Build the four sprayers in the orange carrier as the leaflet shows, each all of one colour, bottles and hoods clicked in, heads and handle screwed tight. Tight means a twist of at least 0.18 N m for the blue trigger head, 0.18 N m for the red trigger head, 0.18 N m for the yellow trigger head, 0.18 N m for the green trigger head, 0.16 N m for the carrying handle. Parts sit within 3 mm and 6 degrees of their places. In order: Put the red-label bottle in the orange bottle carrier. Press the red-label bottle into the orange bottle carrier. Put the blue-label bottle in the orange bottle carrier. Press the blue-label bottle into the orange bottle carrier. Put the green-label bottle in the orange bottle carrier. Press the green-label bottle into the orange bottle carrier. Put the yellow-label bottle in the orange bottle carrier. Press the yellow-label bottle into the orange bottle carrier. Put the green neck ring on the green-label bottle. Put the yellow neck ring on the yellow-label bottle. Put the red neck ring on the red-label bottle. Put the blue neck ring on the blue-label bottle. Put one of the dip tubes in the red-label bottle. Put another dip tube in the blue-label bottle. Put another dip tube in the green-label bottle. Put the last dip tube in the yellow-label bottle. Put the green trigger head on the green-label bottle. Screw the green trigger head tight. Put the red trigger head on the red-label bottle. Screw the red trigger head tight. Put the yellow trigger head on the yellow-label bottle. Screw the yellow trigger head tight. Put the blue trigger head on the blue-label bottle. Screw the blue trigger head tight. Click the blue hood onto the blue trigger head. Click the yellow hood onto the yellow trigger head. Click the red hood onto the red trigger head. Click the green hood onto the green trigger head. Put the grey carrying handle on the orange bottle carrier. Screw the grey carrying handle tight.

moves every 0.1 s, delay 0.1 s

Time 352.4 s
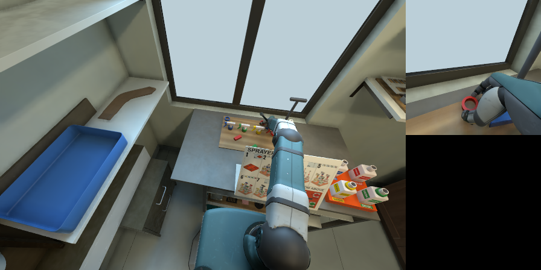C552 R609712441471584546584500554020t516526624i515578626m507543574e576619332

Rt500509498i501489499
Ri501492499m500500497
Rt500509498i501491499m500500497
Rm500500497
Rm500500497
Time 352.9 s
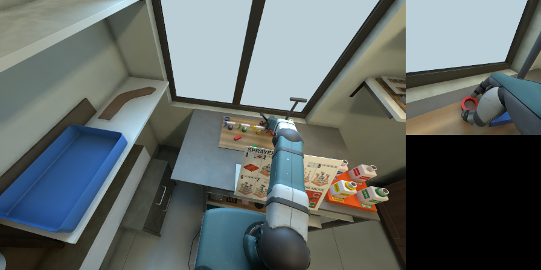C552 R609712441470584546584500554019t516526624i516575626m507543570e576619332

Rm500500497
R501499500
R502488498m500500497
R504475496500501500500t500508498i500493498m500500497
R509462490500502500500t500506499i500494499m500501498
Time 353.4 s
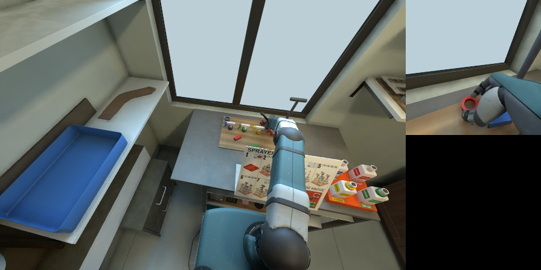C552 R610709440471584546584500554019t515526624i516575626m507543565e576617331

R514455484500503500500t500503499i500497499
R518451481500503500500m500501501
R519452479500504500500t501505499i501495500
R521455477499504500500t501507499i501494500
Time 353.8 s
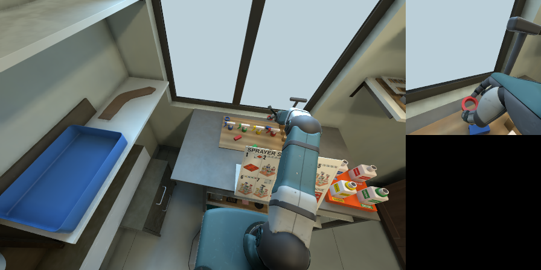C552 R616690434473583548587499550020t515525624i515576625m507545564e578598328

R525458474499505500500i501493499m500500499
R528462470499506500500t500508498i500491498
R531467467500507500500t501509498
R533474464500507500500m500500499
